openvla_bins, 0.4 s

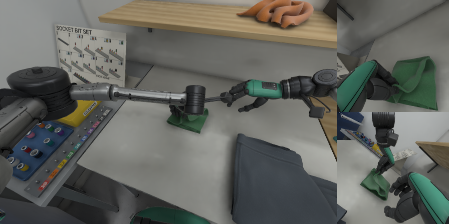R 249 -21 501, -35 48 80, -87 -48 -9, 34, tips 14 22 124, 21 71 126, 4 71 125, -12 72 122, -27 74 109. L 63 8 555, 0 61 79, 17 78 -61, 0, tips 14 -40 126, 21 -54 127, 2 -48 125, -12 -47 122, -28 -49 110. Base. Head 8 42. Camera 1286, -2 -65 -76

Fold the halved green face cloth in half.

128 128 128 128 128 128 90 128 128 128 128 128 128 128 128 128 128 128 128 128 128 128 133 131 126 133 123 123 0 128 128 128 128 128 128 128 128 128 128 128 128 128 128 128 128 128 128 128 128
